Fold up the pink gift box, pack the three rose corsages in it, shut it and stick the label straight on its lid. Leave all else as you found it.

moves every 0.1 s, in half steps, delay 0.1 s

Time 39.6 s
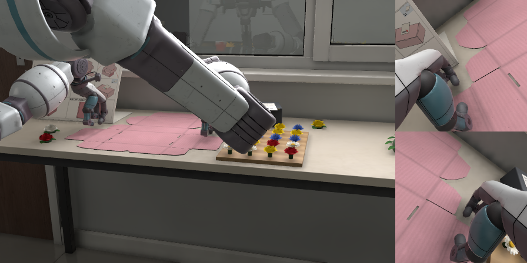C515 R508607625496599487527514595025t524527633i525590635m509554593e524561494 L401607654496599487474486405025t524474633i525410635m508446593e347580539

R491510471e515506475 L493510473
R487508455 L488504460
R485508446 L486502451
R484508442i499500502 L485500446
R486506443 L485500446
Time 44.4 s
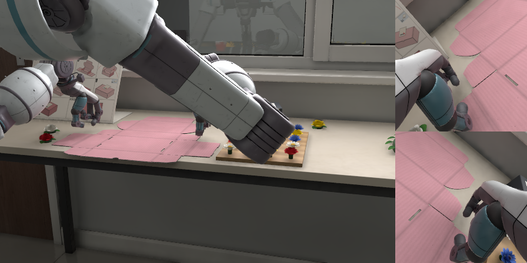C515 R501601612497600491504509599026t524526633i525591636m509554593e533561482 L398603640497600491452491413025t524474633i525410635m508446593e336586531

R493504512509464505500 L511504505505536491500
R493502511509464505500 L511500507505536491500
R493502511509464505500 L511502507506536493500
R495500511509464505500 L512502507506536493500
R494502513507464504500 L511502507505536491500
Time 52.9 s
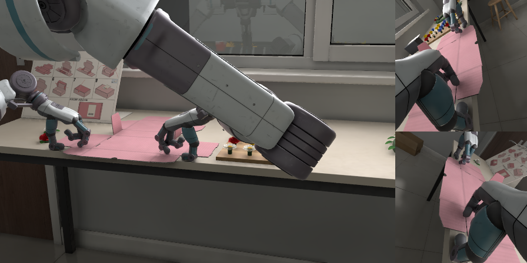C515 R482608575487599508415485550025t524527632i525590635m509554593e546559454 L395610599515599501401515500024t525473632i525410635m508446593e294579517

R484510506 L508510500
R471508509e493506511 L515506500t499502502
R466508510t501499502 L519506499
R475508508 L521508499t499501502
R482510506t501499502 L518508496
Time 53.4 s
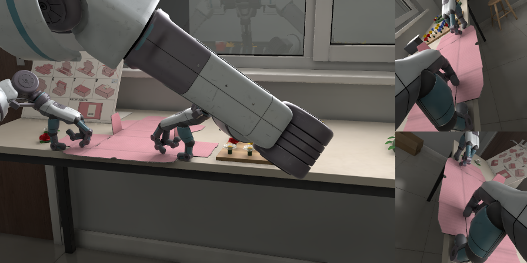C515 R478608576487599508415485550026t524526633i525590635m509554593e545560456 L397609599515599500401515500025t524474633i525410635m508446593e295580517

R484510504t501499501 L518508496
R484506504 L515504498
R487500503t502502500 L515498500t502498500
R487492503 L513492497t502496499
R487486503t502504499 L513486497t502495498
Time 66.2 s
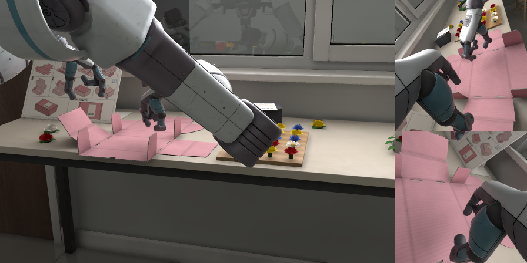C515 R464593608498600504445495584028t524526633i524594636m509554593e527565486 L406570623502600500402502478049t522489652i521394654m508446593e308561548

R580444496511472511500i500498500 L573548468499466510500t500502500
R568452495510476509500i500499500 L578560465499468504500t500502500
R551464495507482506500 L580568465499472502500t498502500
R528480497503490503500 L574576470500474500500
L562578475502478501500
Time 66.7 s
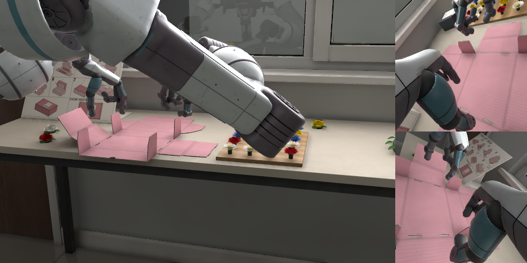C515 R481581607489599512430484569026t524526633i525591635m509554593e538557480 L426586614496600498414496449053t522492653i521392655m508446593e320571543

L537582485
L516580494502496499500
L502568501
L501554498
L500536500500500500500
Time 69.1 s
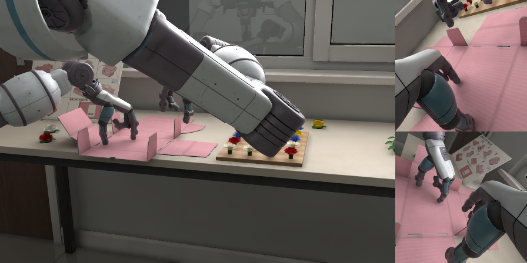C515 R481581607489599511430484569086t524499654i526623655m506588647e537557480 L432605612500600500417500444052t521492653i521392654m508446593e322580535

Rt497492498m500527502 Li501495500
Ri501504499m500509500
Lt500500501i501495501
hold
Ri500499500 Lt500501501
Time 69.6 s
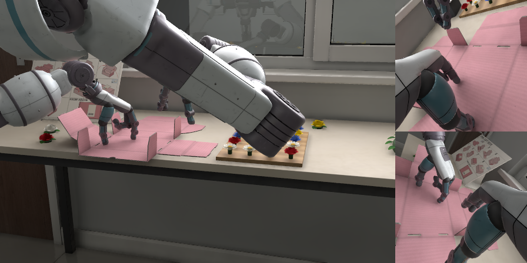C515 R481581607489599511430484569119t521486652i530629654m505630655e537557480 L432605612500600500417500444052t521492654i522392655m508446593e322580535

R502498509t500504501i500495501m500496500 Lt500501500
R504490518t500507502i500492501m500493500 Lt500503500i500495500
R505482526498498499500t500510501i500493499m500490499 Lt500499500i500501500m500500499
R506480531498494499500t500511500m500490499 Lt500494500i500506500m500500496
R504482532496490499500t500511500m500489500 L500522500t501489500i501511500
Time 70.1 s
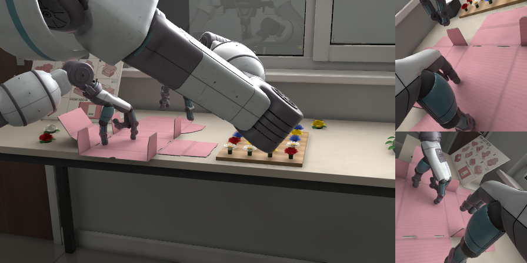C515 R482578610489599511429484569103t521495654i530616657m505621654e537556483 L432605612500600500417500444053t521493654i521393655m508446592e322580535

R502486532494488498500t500510500i500497499m500489501 Lm500500496
R496492530492484498500t500510500i500493500m500489501 Li501507500m500500496
R495494528492484498500t500511500i500490500m500489500 Lt500498499i501504500m500500496
R495494526492484498500t500510500i500489500m500489500 Lt500501499i501502500m500500496
R497494526493484496500t500510500i500489500m500489500 Lt500502500i501501501m500500496
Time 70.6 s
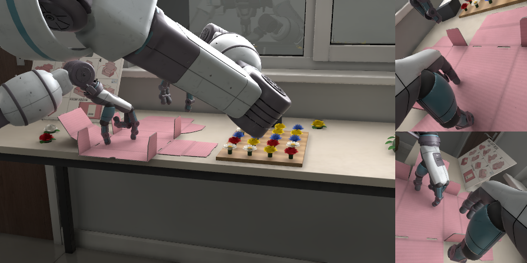C515 R481574617489599504421489560074t521511653i530607655m506604655e533551495 L432605612499600500417499444046t522487653i521394654m509445585e323579535

R497496526493482496500t500509500i500489500m500489500 Lt500503500m500500499
R495496526492482498500t500509500i500489500m500489500 Li501500500m500500502
R495496526492484498500t500509500i500489500m500489500 Lt500503500m500500504
R495496526493484496500t500509500i500489500m500494500 Li501500500m500500504
R495496526493484496500t500508500i500495500m500496500 Lm500500503
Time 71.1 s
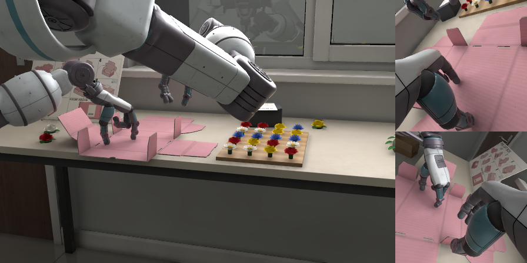C515 R480572623492600496412495546040t521527654i530588655m506586655e525543509 L432605612499600500417499444049t522489653i521393654m509446587e323579535

R496498524492484498500t500503500i500495500 Lm500500503
R496502524492484498500t500499500i500498500 Lt500502500i501499501
R496504524492484498500t501504499i500495499m500497499 Lm500500502
R494512521495484497500t500502500i500499500m500499500
R494524515495488497500 Li500499500m500500501
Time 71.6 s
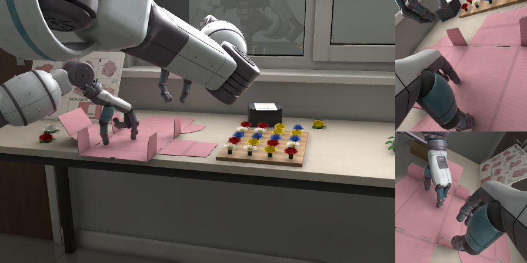C515 R479572628494599489406498533030t522532653i529582654m506583654e517536521 L432605612500600500417500444050t522491653i521393655m508446590e322580535

R498534508497492497500m500501500 Lm500500501
R499538502
R500536500
R498532499e502508494 Lt500501500
R500520500
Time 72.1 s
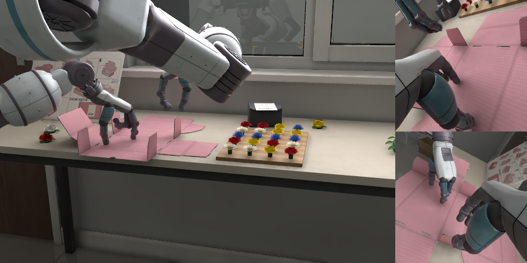C515 R478580628496599487405500530031t521532654i529583655m506584654e514537522 L432605612499600500417500444050t522491653i521393654m508446591e322580535

hold
R501504502
hold
Rt500502500i500499500m500499500
R503520503t500506500i500495500m500496500 L498524499
R506540502t500506500i500494500m500495500 L498528499
R506556500t500506500i500494500m500495500 L498532499
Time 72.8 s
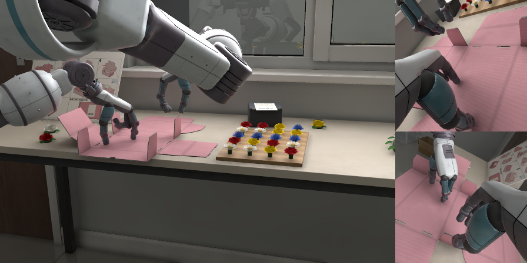C515 R478582628496599487405500530028t521534654i529582655m506582654e514538522 L432605612499600500417500444050t522491653i521393654m508446591e322579535

R506558502t500505500i500494500m500495500 L498536501
R503544503t500505500i500494500m500495500 L498540499
Rt500505500i500494500m500495500 L498544499
R501506504t500505500i500494500m500495500 L496546499
Rt500506500i500494500m500495500
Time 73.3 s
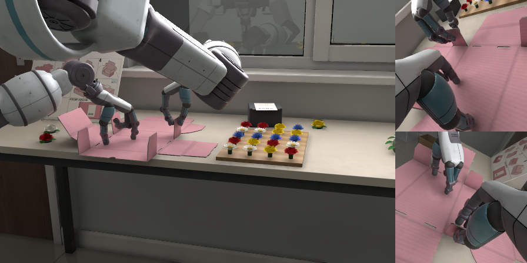C515 R479592627496599487405500530009t522543654i529571655m506574655e512542521 L432605612500600500417500444051t521492653i520394654m508446591e323579535

Rt500506500i500494500m500495500
Rt500506500m500495500
Rt500501499i500498499m500495500
Rt500509497i500493497m500498499
Rt502518493i500487495m501496497
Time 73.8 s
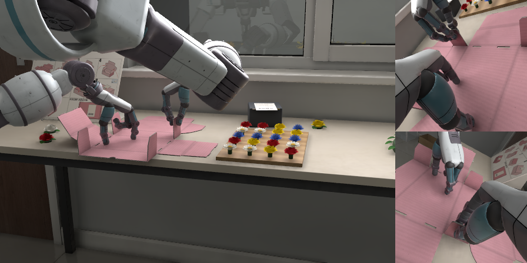C515 R479592627496599487405500530000t522547654i529567656m506568655e512542521 L432605612500600500417500444051t521492653i520394654m508446591e323579535

Rt503528489i499482493m501494496
Ri499482492
Ri499482492m500493496
R500502500509500498500
R497500489522500494500
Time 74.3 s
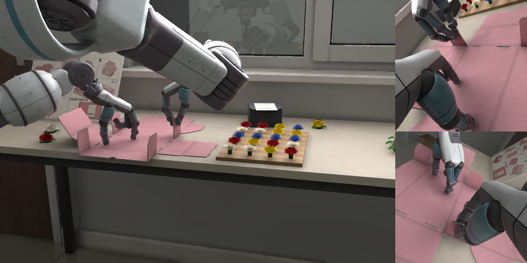C515 R479592627496599487405500530000t521548653i529565655m506567654e512542521 L432605612500600500417500444051t521492653i520394654m508446591e323579535

R495498480534500490500
R494498476536500489500e560536421
R494500476536500491500
R494502476536500491500
R492506475536500491500
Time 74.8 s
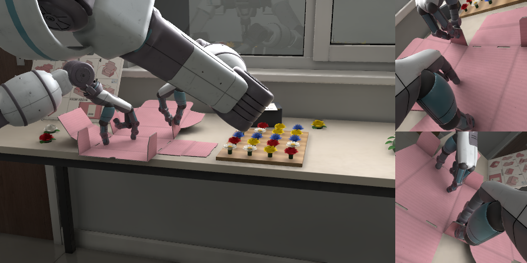C515 R478591622505598517405500530000t521548653i529565655m506567654e525550504 L432605612500600500417500444051t521492653i520394654m508446591e323579535

R492508475534500488500
R492510475534500488500
R493510473534498490500
R493512473524498494500
R492514475511498497500
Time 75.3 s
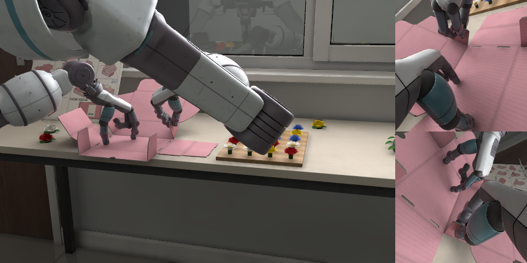C515 R476591616515587547405500530000t521548653i529565655m506567654e534559483 L432605612500600500417500444051t521492653i520394654m508446591e323579535

R492516477502500499500
R492520475
R493524473t505526489m501495498
R494528476
R493530480
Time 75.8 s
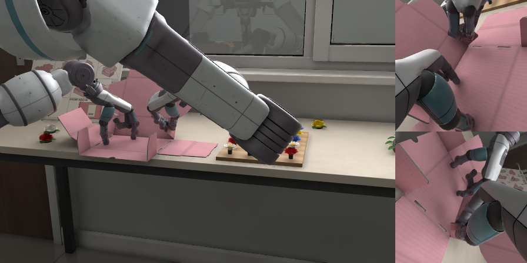C515 R474594610515586549405500530000t519548653i529565655m506567653e535561478 L432605612500600500417500444051t521492653i521394654m508446591e323579535

R494532482
R496534484
R497534487
R496536491
R498534493t508526490i500481492
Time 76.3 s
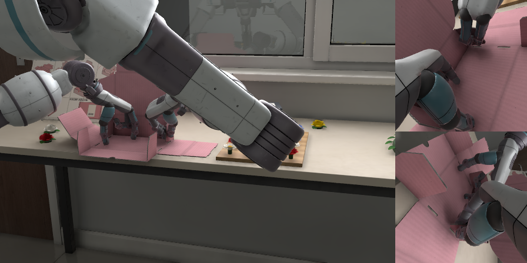C515 R473599606515586549405500530000t519549653i529566655m506567653e536563474 L432605612500600500417500444051t521492653i521394654m508446591e323579535

R499528498 L496532501
L496516501
L496510501
L498510501t500498500i501502500m500500502
Lt500501500i501499500
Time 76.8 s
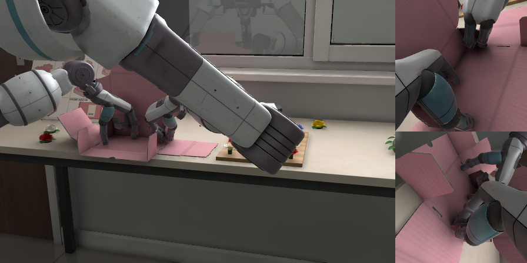C515 R473601605515586549405500530000t520549653i531566655m506567653e536564472 L432605612499600500417499444052t521492653i521392654m508446591e322579535

hold
Li501499501
Rt508526489i498480491
L500508500t500498500i500503501
R503516505484498504500t508525491i498481492m500496499 L498482493t500496499i500507495
R502514509471496509500t508524491i497482492 L496448484t501492494i501510489
R503512513462496511500t508523491 L494424469502498499500t502489486i502510485
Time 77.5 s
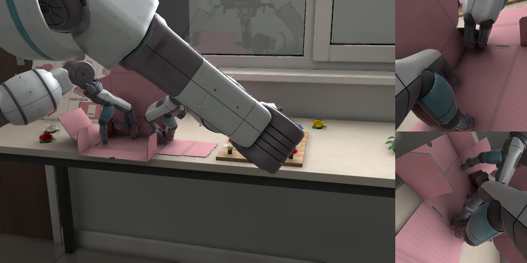C515 R473601606513588545405499530000t522549653i533566655m506567653e535562476 L431602611498600499417497444046t522489653i522398652m508446593e322578536

R500512515462500511500 L494428453508494492500t503489481i503508485
R496512514464506511500 L499456442514488485500t501495488i501504492
R493514512466514512500 L505480441520484480500t500496493i501504496
R493514512468518510500t506522492m500497499 L509498442522482479500t500495497i500500501
R493516511470518511500 L511502445525482478500t500492497i500504500m500500498
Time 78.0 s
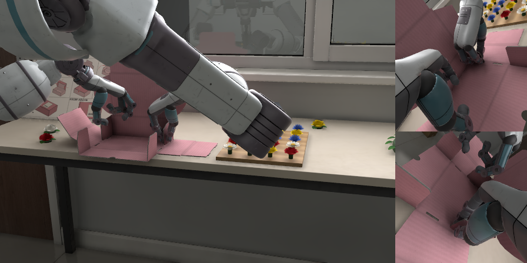C515 R472601607506598520406499533000t523549653i532566655m506567653e531560487 L431589600506599509422510439029t524477635i524408636m508446593e317582529

R494522509473516509500 L513506445525484476500t500500499i500501499m500500501
R496532507477514508500 L513508445527484476500t500501501i500503498m500501500
R498540506475508508500 L512508447527482476500t500503501i500499499m500500501
R503546505472502511500t499522492i497484494m500495498 L512508447525482478500i500499500
R502552507467500514500 L514508448525482478500
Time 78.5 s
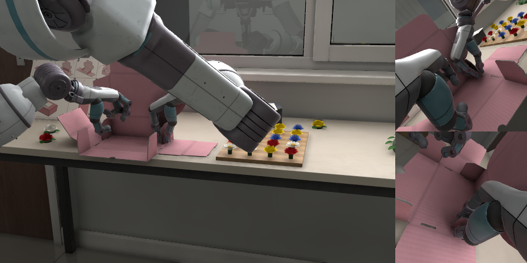C515 R471602609497600497411499546000t525548653i532565655m506566653e525558496 L435588586524590535439542433025t524474633i525410635m508446593e314598497

R505554505467500514500 L515510450527482476500
R503556503475500510500 L515518452527482476500
R504556501 L514524454525482478500
L515546460524482480500e555518333
Re493506504 L515570469521484483500e547504353
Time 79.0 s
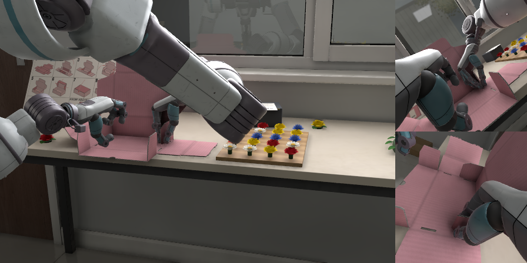C515 R470603609490598483411499545000t523548654i529565655m506565652e521557502 L439590573534574558460567437025t524474633i525410635m508446593e325606457

L512592485513490489500e533498399
L511600505
L514586533
L518560557
L521530568
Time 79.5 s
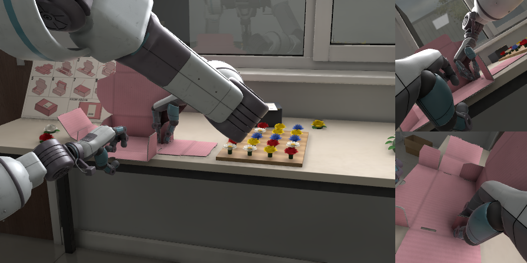C515 R470603609490598483411499545000t523548654i529565655m506565652e522556502 L441608571536567566469575441026t524474633i525410635m508446593e332606442

L518514565
L513506545
hold
hold
R502554499 L506484516498500501500
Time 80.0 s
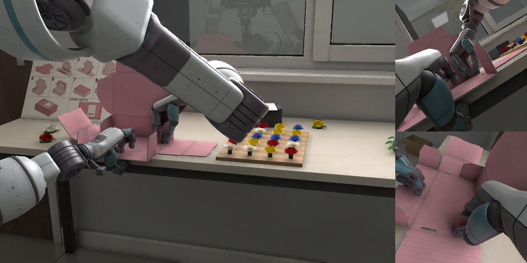C515 R470603609490598483411499545000t523548654i529565655m506565652e522556502 L444612582535567565469574441026t524474633i525410635m508446593e336608452

R502552499 L507462520497500503500
L509442527493500504500t500498500e473498578
R502550499 L512436534490500506500t498496499e476496597
R502548499 L514436547486500507500t497493498e486492616
R502546499 L519452553483500510500t498494497e497488619
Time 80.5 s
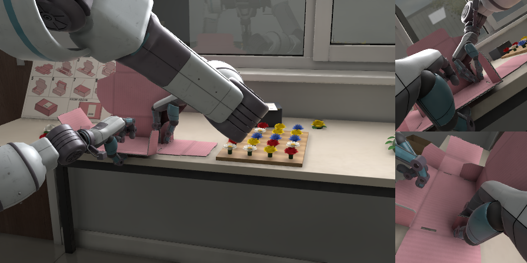C515 R470602609490598483411499545000t523548653i529565655m506565652e522556502 L445602584533571562467571438029t525478635i525410635m508446593e332607464

L518466548483502510500t499494498e509486606
L514478539485502508500e513490576
L501504502498500499500t500494497
L486524465512498493500e486510422
L463536451515496492500
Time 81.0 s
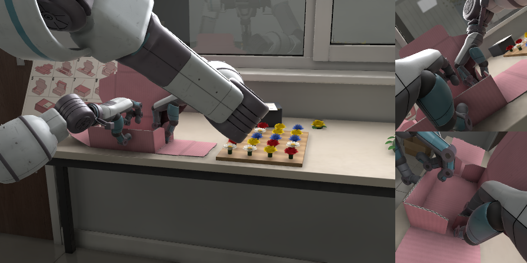C515 R470603610489598483411498546000t524548653i529566655m506565652e522556502 L447595591530578556464563431024t523472632i525410635m508446593e331606477

L445526465509494496500t500498500
L426510482498490501500
L415492492486486507500t501502501
L410474503479484509500t501503501e453488512
L413464510475482510500e464490534
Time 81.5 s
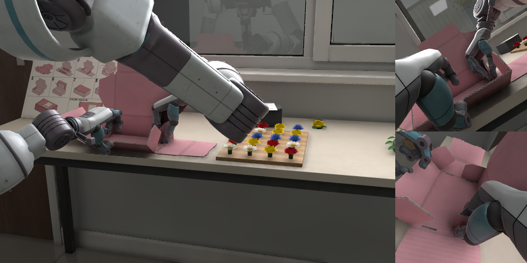C515 R470602610489598483411498546000t524548653i529566655m506565652e522556502 L432597583527576559469565431022t524470632i525410635m508446593e323606465

L416454521473478509500t500502501e485494550
L420452526470478511500
L420454535468478510500
L416462542469476508500
L412472551471476507500
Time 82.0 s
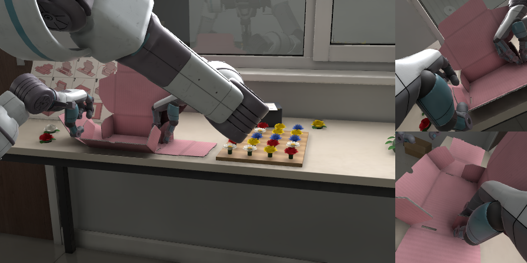C515 R470602610489598483411498546000t524548653i529566655m506565652e522556502 L409586587512589544479546413025t524473633i525410635m508446593e319604476

L410482557474476505500e504486569
L411490561474478505500
L413492562476478504500
L428494553481480503500
L444496541485484502500
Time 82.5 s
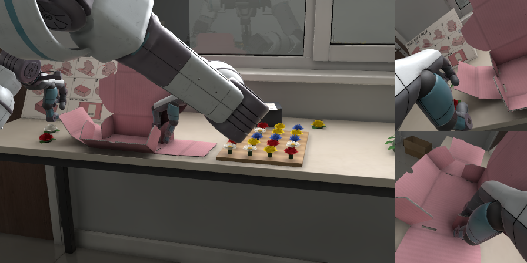C515 R470602610489598483411498546000t524548653i529566655m506565652e522556502 L383580600502597523498523403025t524474633i525409635m508446593e320600495

L470500525491492504500
L490502514
hold
hold
hold
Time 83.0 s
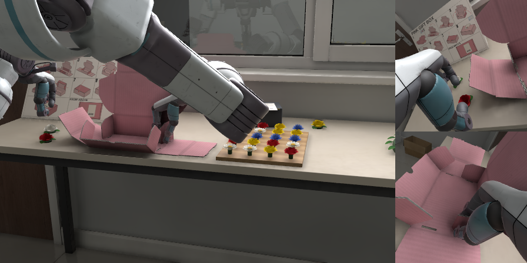C515 R470602610489598483411498546000t524548653i529566655m506565652e522556502 L377579604499598518503518402025t524474633i525410635m508446593e320599498

hold
L504506507
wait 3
Lt500501502i500499503m500500501
Lt500507510i499491512m499499514
Lt501520518i501476518m498487538
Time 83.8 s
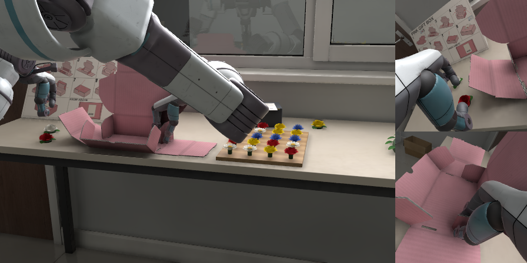C515 R470602610489598483411498546000t524548653i529566655m506565652e522556502 L378580604499598518503518402026t524474634i525408637m508446594e321599498

Lt500528518i502469515m497452556
Lt500531509i505475507m498429545
Lt498520501i505489501m499439522
Lt497510498i504495499m501471504
Lt497504499m500489499
